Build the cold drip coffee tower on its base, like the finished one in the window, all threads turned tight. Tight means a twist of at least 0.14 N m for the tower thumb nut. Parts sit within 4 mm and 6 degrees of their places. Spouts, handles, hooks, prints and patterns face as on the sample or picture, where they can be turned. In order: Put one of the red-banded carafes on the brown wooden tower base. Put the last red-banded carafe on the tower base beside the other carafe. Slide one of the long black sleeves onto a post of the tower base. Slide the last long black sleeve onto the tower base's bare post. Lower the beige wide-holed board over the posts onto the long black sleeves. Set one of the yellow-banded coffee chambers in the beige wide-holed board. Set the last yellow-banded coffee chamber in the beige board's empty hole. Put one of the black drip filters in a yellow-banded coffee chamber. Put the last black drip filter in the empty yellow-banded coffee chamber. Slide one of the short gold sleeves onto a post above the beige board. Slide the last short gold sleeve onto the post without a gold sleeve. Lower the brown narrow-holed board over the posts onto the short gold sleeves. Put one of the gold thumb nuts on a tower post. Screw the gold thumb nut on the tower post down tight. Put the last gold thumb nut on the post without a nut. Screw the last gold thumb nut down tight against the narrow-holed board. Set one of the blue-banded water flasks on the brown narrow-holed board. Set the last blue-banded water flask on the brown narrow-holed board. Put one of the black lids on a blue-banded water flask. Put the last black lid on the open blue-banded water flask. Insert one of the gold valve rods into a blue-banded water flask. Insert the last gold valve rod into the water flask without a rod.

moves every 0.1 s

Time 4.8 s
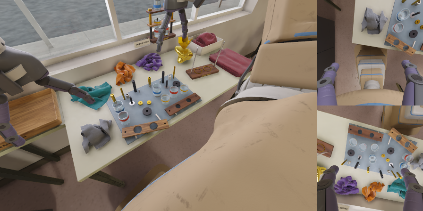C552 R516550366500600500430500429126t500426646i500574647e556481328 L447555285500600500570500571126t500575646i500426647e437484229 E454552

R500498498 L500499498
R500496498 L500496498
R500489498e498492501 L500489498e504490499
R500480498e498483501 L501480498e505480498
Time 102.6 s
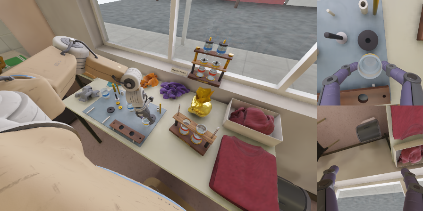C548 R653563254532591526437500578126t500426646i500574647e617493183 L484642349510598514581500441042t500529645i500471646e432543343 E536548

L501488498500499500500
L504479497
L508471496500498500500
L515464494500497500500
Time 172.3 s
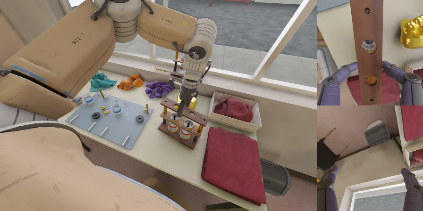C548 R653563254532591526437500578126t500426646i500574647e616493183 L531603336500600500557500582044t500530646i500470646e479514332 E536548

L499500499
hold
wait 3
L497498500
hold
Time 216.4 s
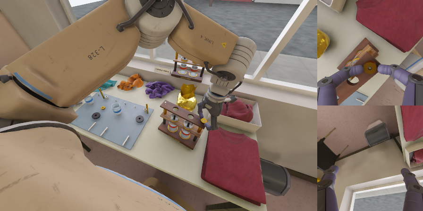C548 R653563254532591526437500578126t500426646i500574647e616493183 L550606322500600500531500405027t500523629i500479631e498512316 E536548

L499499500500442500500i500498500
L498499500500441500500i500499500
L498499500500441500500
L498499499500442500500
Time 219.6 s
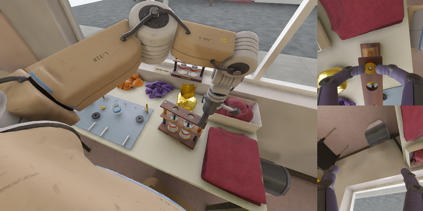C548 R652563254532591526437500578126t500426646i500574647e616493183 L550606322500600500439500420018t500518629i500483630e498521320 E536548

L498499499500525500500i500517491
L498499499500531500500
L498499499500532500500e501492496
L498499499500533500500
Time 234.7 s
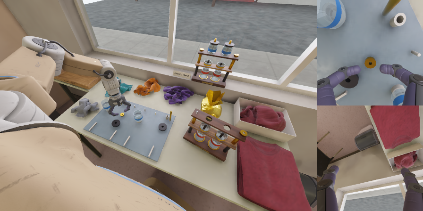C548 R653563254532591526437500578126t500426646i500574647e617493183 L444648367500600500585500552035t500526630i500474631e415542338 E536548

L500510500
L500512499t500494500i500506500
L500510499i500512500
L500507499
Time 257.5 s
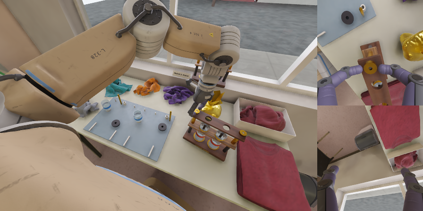C548 R653563254532591526437500578126t500426646i500574647e616493183 L545606335500600500568500573029t500523630i500478631e494520323 E536548

L498499499500446500500e503503498
L498499499500445500500e503500497
L498498500500445500500e502500498
L498499499500445500500e502500498
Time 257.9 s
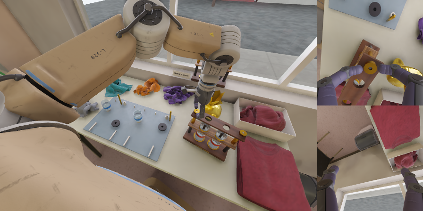C548 R653563254532591526437500578126t500426646i500574647e616493183 L545606335500600500496500600029t500523630i500478631e494520323 E536548

L498499499500445500500
L498499499500446500500e502500498
L498499500500445499500
L498498500500446500500e502502499
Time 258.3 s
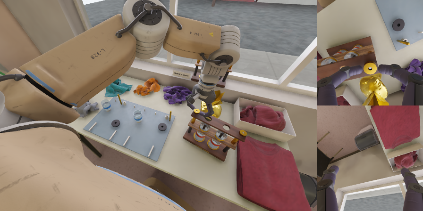C548 R653563254532591526437500578126t500426646i500574647e616493183 L545606335500600500427500568029t500523630i500478631e494520323 E536548

L498499499500445500500e503502498
L498499499500445500500e502500498
L498499499500445500500
L498498500500446500500e502503499
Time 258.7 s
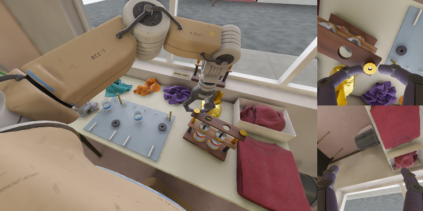C548 R653563254532591526437500578126t500426646i500574647e616493183 L545606335500600500400500497029t500523630i500478631e494521323 E536548

L498499499500445500500t500495500i500506499e502499498
L498499499501445500500
L498499499501457500500t500495500e502503499
L498499500500477499500i500499500
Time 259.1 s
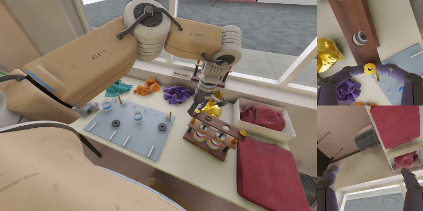C548 R653563254532591526437500578126t500426646i500574647e616493183 L545606335499600500424500435021t500518630i500481631e494521323 E536548

L497499500500492499500t500501499i500504498e501497498
Lt500497497i500510495
L498499499
Lt500497499i500508497
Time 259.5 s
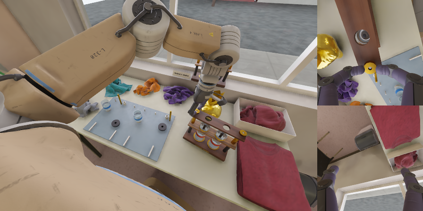C548 R653563254532591526437500578126t500426646i500574647e616493183 L545606335500600500426500432020t500518629i500483630e494520323 E536548

Lt500496499i500508497
L498499499500512500500i500509497
L498499499500533500500t500495498i500511496
L498499499500548500500t500494498i500512495
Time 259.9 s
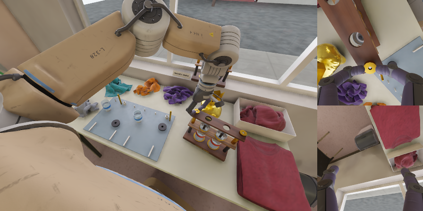C548 R653563254532591526437500578126t500426646i500574647e616493183 L545605335500600500410500457019t500518629i500483631e494519323 E536548

L498499499500554500500t500493497i500513494
L498499499500555500500
L498500498500555500500t500492496i500514493
L498500498500554500500i500515492e505498495
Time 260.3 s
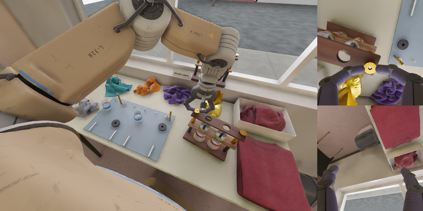C548 R653563254532591526437500578126t500426646i500574647e616493183 L545605335500600500406500533019t500518629i500483631e494515321 E536548

L498500498500554501500e504500496
L498500498500555500500t500491495i500517491e503502498
L498500498500555500500e502502499
L498500498500554500500t500489494i500518490e502503499
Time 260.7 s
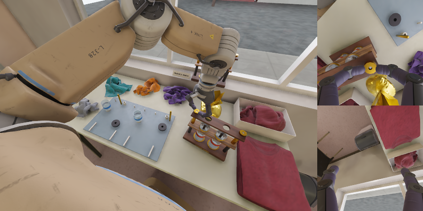C548 R653563254532591526437500578126t500426646i500574647e616493183 L545606335500600500456500590019t500518630i500483631e494515321 E536548

L498500499500555500500e503504499
L498500499500555500500e503502498
L498500499500554500500e502502499
L498500499500555500500e502503499
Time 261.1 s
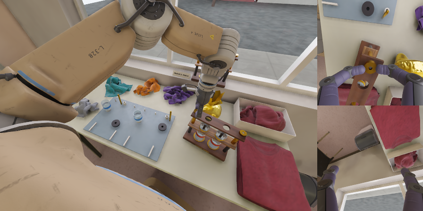C548 R653563254532591526437500578126t500426646i500574647e616493183 L545606335500600500534500594019t500518629i500483631e494514321 E536548

L498500499500554500500e503504499
L498500499500554500500e502502499
L498500499500554500500e502502499
L498500499500554500500e502502499
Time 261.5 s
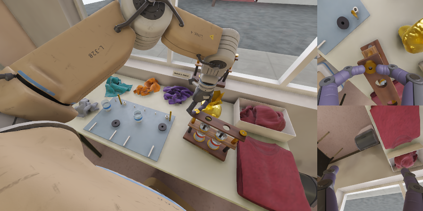C548 R653563254532591526437500578126t500426646i500574647e616493183 L545606335500600500590500543019t500518629i500483631e494514321 E536548

L498500499500554500500e502503499
L498500499500554500500e503504499
L498500499500555500500e502504500
L498500499500554500500
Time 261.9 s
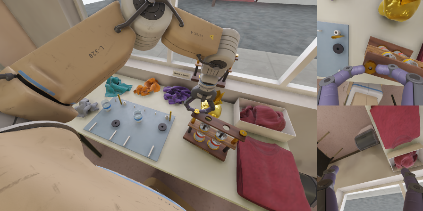C548 R653563254532591526437500578126t500426646i500574647e616493183 L545606335500600500594500467019t500518629i500483631e494515321 E536548

L498500499500553500500e502501498
L498500498500554500500e502505500
L498500499500555500500e501505501
L498500499500555500500
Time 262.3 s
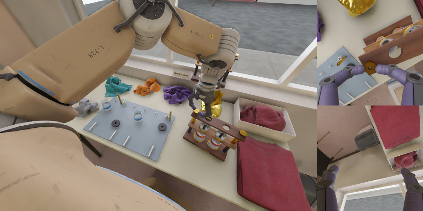C548 R653563254532591526437500578126t500426646i500574647e616493183 L545606335500600500544500410019t500518629i500483631e494514321 E536548

L498500499500554500500
L498500499500544500500t500495498i500510496
L498500498500523500500t500501500i500501500
L498500498500496500500t500502500i500498500
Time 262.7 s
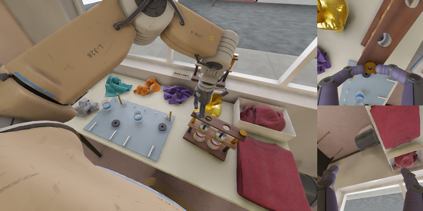C548 R653563254532591526437500578126t500426646i500574647e616493183 L545606335500600500496500400020t500518629i500482631e494512319 E536548

L498500498500469500500t500505500i500496500
L498499499500451500500t500504500
L499499500500445499500t500502500i500498500
L499499500500445499500
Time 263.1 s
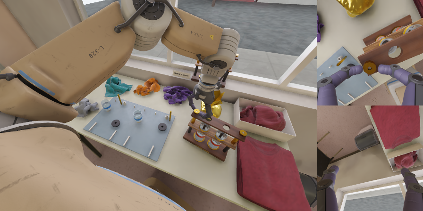C548 R653563254532591526437500578126t500426646i500574647e616493183 L545606335500600500559500419027t500522629i500479631e494515321 E536548

L498499499500445500500i500499500
L498499499500446500500
L498499500500446500500
L498499500500446500500
